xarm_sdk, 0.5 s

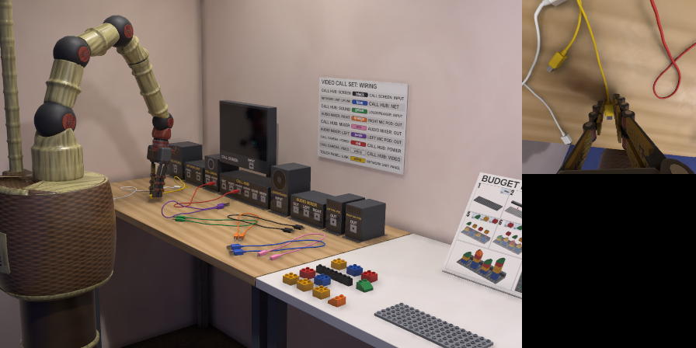R 500 157 839, -18 -2 -98, 11 -99 -1, 18. Base. Camera -859 -1936 1451, 66 72 -21, 74 -68 0
arm.set_servo_cartesian([500.0, 157.5, 839.4, -179.7, 10.4, 6.6])
arm.set_gripper_position(115)
base.move(0.0, 0.0, 0.0)

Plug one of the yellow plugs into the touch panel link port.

arm.set_servo_cartesian([522.2, 202.8, 970.0, -179.7, 10.8, -15.4])
arm.set_gripper_position(1)
base.move(0.1, 0.0, 0.0)
